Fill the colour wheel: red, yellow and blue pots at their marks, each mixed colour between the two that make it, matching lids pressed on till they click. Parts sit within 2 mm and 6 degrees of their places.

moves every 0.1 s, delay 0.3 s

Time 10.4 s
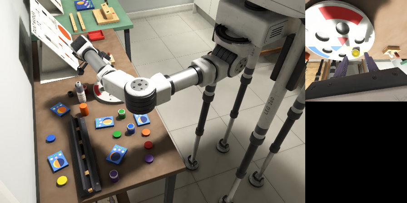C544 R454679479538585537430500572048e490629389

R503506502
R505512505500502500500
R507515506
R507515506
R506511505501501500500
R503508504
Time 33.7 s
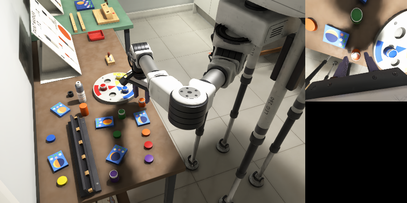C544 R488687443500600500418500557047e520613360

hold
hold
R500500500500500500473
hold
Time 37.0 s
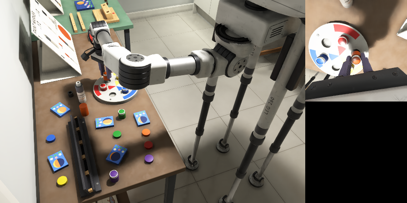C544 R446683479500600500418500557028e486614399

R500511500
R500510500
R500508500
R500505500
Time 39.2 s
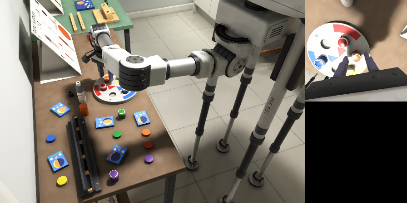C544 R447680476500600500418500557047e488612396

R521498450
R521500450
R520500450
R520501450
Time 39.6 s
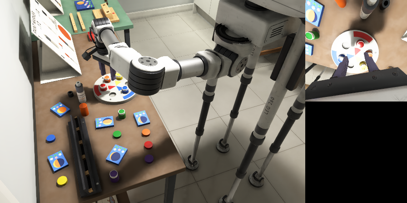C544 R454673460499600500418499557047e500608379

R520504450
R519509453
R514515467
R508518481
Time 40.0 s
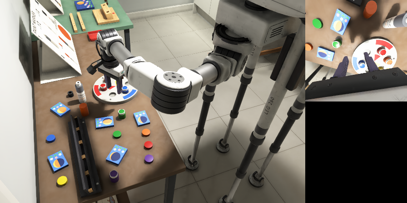C544 R463673438499600500418499557047e517608363

R503513492
hold
hold
hold
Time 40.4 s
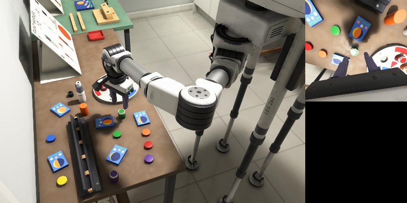C544 R468679426500600500418499557047e526611357

R500507500
R500515500
R501520500
R501521500
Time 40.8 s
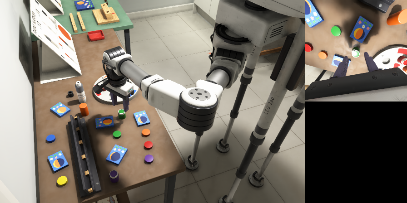C544 R468682425500600500418500557047e526612357

R500516500
R500511500
hold
hold
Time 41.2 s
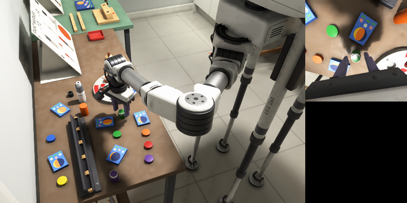C544 R468689426500600500418500557047e525616357

hold
R500500500500500500473
hold
hold
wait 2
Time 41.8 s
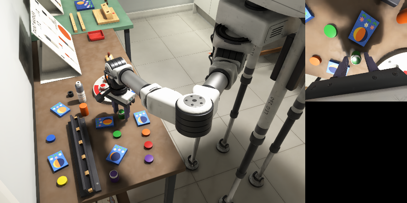C544 R468690425500600500418500557047e525616357

hold
hold
hold
hold
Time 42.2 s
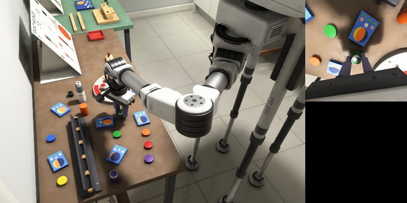C544 R468690425500600500418500557029e525616357

hold
R500487500
R500473502500499500500
R501463509500494500500
R501460520500489500500
R502470534500487500500
R503483546500487500500
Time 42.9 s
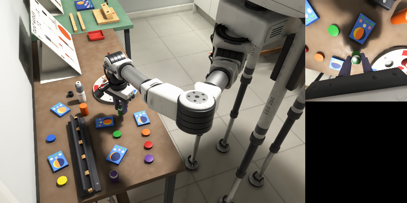C544 R468678428499600500415499552029e525611358

R503493552500486500500
R503498553501486500500
R503501553501486500500
R503503552500486500500
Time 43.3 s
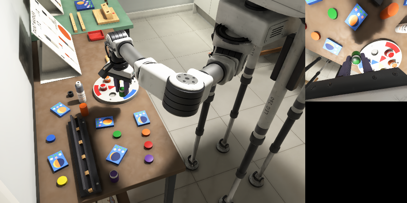C544 R469671448499600500406500534029e514604367

R503512548500486500500
R502521541501488500500e472509531
R502525526501492500500e481514519
R501524512
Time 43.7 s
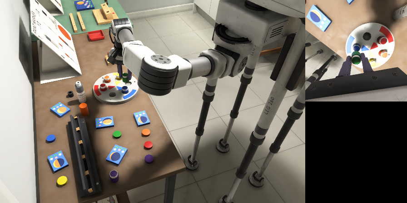C544 R471674467500600499401500516029e499601383

R500515503
hold
hold
hold
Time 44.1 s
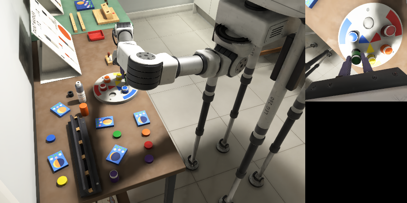C544 R471683474500600500400500509029e493606389

R500503500
R500507500
R501510500
R500510500
R500509500
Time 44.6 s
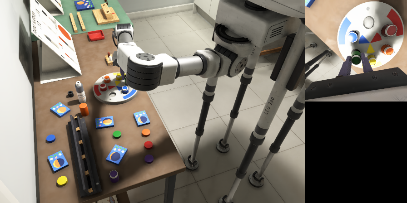C544 R471684474500600500400500509029e493607389

R500509500
hold
R500502500500499500500
hold
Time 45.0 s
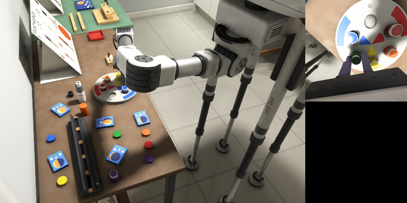C544 R471688474500600500400500509029e492609389

hold
R500501500500500500519
hold
hold
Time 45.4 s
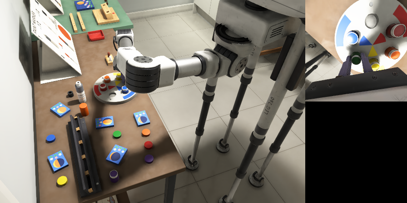C544 R471689474500600500400500508029e492609389

hold
hold
hold
R500486499
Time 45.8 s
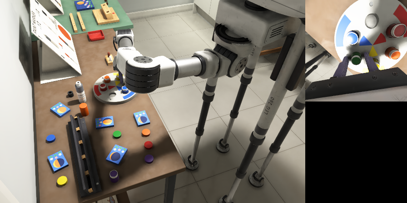C544 R471689474500600500400500508048e492609389

R500472496
R500464483500501500500
R499465469
R499477456500502500500
R499490449
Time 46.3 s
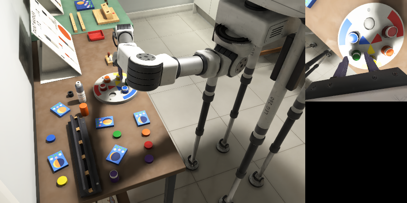C544 R471679471500600500400500509048e495604386

R499498445500502500500
R499500444
R499501444499502499500
R498500445
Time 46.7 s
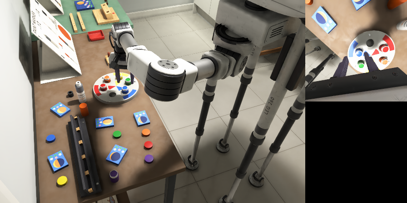C544 R471673450499600501401499512048e511602370

R498500445500501500500
R499500444500502500500
R499500444499502500500
R498500445499502500500
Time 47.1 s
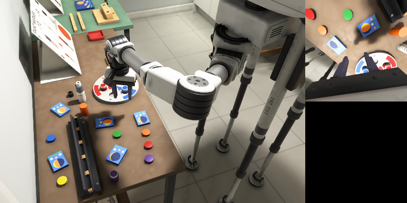C544 R470673423500600501401500514048e528605358

R498500445
R499500444500501500500
R499500444499502500500
R498500445499502500500
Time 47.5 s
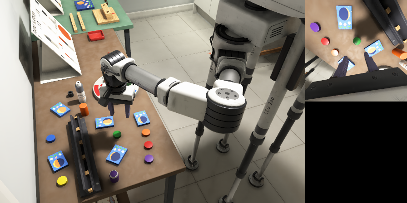C544 R469673402500600501401500517048e544607352

R498500445
R499501444500501500500
R499504445500502500500
R499507449499502500500
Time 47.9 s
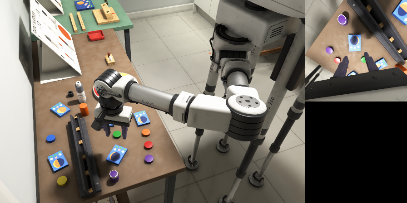C544 R469673375500600501402500519048e554610349

R499514463
R499518478
R499513491
R500505498
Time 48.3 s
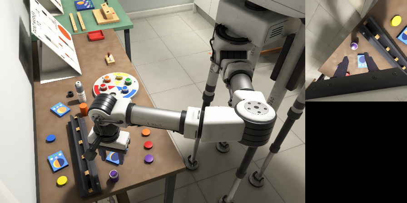C544 R469676357500600501402500521048e558613348

hold
hold
R499507501
R499515502
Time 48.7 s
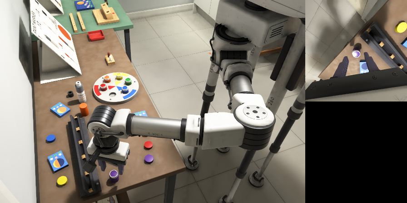C544 R469680355500600500402500521048e558615347

R500520502
R500521501
R500517500
R500511500
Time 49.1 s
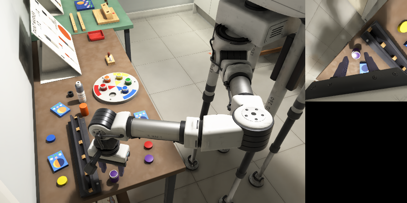C544 R468685356500600500402500521048e557618347

R500505500
hold
R500500500
R500500500500500500472
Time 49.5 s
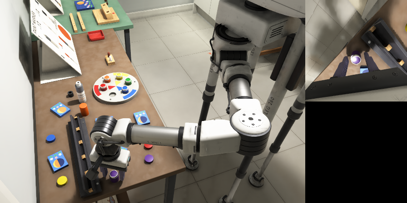C544 R468690356500600500402500521048e557620347

hold
hold
hold
hold
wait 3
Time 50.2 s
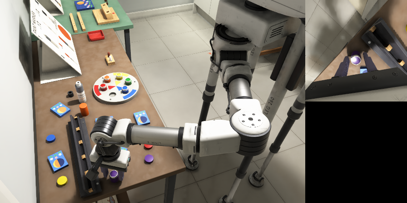C544 R468690356500600500402500521029e557620347

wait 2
R500486500
R500472502
R499461511
R497459522
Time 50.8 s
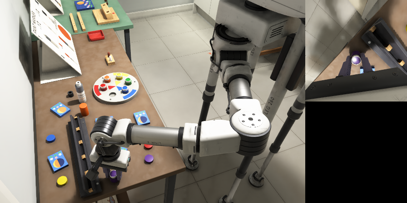C544 R468688356500600500402500521028e557619347

R495469537
R494484549
R493495554
R492499554
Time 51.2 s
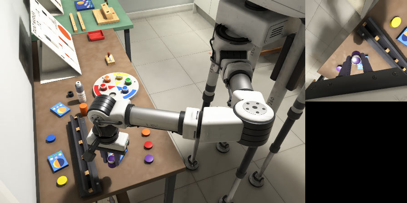C544 R467672368500600500402500521028e556611348

R493500555
R493500555
R493500555
R493500555
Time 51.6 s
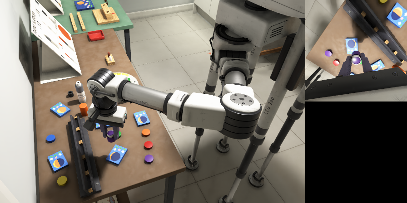C544 R464671388500600499402500521028e545608351

R493500555
R493500555
R493500555
R493500555
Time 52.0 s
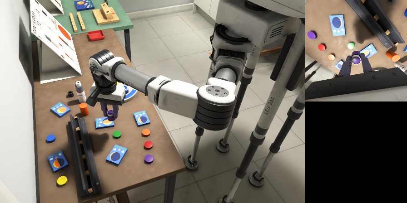C544 R461671415500600499402500521028e531606356

R493500554
R493502554
R493511551
R494520545
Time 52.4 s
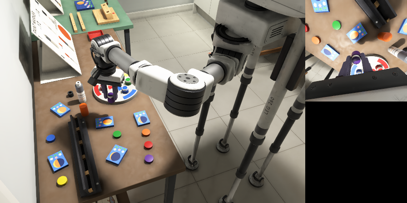C544 R458671436500600499402500521028e514604367

R496525529
R498525513
R499516503
R500505500
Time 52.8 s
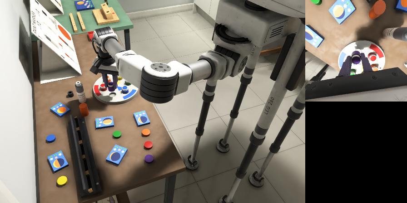C544 R456679454500600499402501521028e501607378

hold
hold
R500504499
R500508499
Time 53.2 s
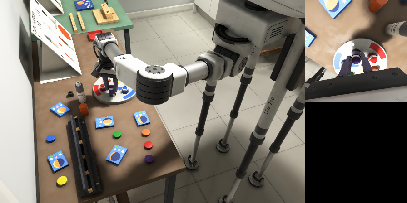C544 R455683455500600500402500521028e500609379

R500510500
R500510500
R499510500
R500509500
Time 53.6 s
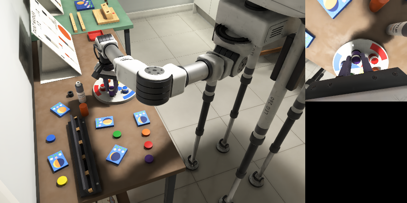C544 R455686455500600500402500521028e499611379

R500505500
hold
hold
R500501500501500500520
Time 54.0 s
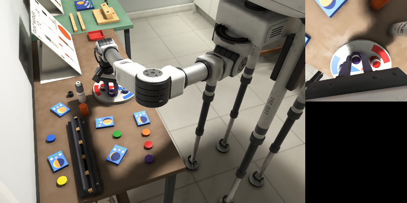C544 R455689455500600500402500521028e499612379

hold
R500501500500500500500
hold
hold
hold
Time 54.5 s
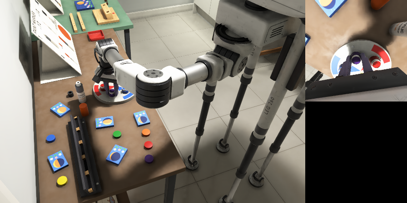C544 R455689455500600500402500521048e499613378

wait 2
R501487500
R502474497
R507466488
R514465477
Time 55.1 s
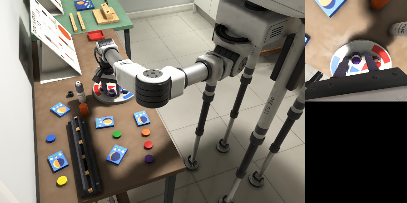C544 R455689455500600500402500521048e499612378

R521475466
R525488459e539496469
R527497456e543502468
R528500455
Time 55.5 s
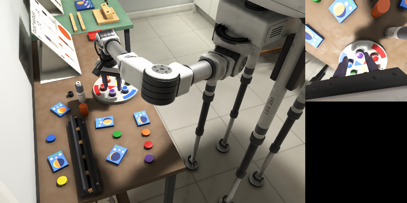C544 R461674446499600500402499521048e509604371

R528501455
R527500455
R527500455
R528500455
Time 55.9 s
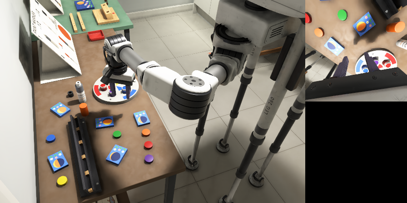C544 R471673429499600500402499521048e530605357

R528500455
R528501455
R527505456
R525509460
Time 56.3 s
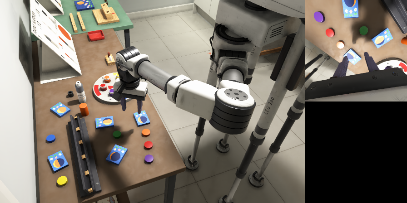C544 R483673410499600501402499521048e554607349

R518514471
R510517483
R504513493
hold
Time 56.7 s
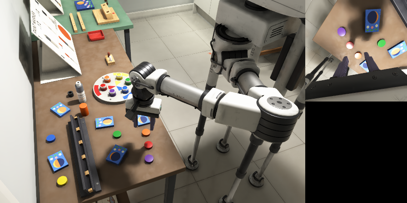C544 R494675392499600501402499521048e574611348

hold
hold
R500509500
R500520500
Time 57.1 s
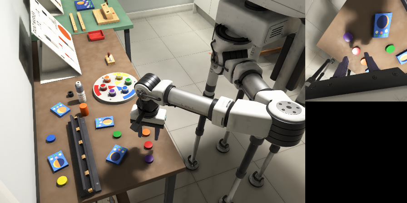C544 R496680389500600500402499521048e576612348

R499527500
R499528500
R500522500
R501514500
